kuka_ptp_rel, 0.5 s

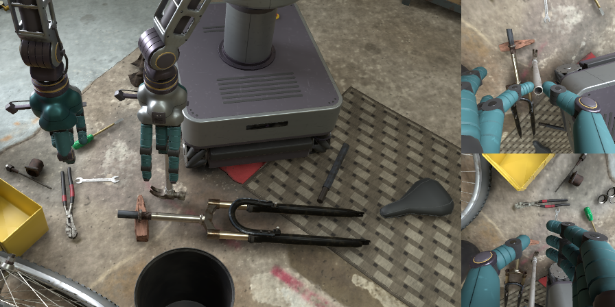R joints 49 77 -11 84 146 -5 -17, 385 -607 301, -2 0 -100, -100 -1 2, 36, tips 0 -34 232, 37 30 235, 0 31 235, -37 31 235. L joints -35 111 6 62 139 -31 -120, 409 -336 323, -10 3 -99, -96 24 10, 16, tips 0 23 231, 37 -124 232, 0 -21 234, -37 -125 232. Torso joints 16. Camera 1372 -420 1402, -62 18 -76, 20 98 7

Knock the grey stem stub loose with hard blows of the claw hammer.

R: PTP_REL {A1 -0.02, A2 -0.04, A3 -0.02, A4 0.06, A5 0.00, A6 0.03, A7 0.01}
R: GRIP(36.7)
L: PTP_REL {A1 1.80, A2 0.62, A3 0.87, A4 -2.14, A5 -0.13, A6 -0.33, A7 10.14}
L: GRIP(0.9)
